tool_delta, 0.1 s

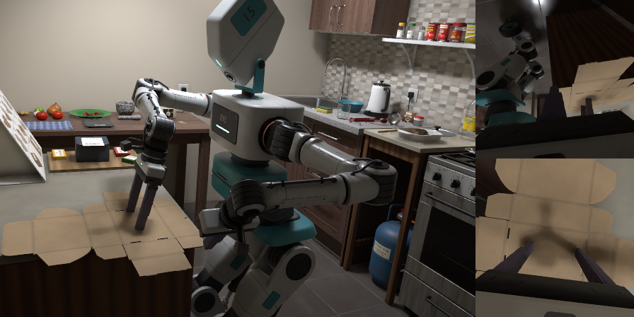R -242 518 1125, -23 97 -11, -42 0 91, 109. L -27 503 972, -29 73 62, -91 0 -42, 0. Base. Camera 1385, 2 28 96, 100 -9 0

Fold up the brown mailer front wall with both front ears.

R497501513500499500501 L502503500500500500500 B500500500
